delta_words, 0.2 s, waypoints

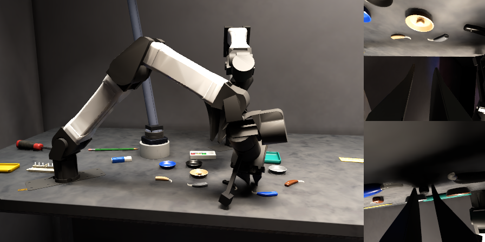R 177 308 746, 37 65 67, -88 1 47, 19. L 96 217 836, -55 68 -48, 68 3 -73, 24. Camera 321, 0 20 98, 100 0 0

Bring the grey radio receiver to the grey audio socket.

R right 1 tipaway 0 close 1 L right 0 close 1
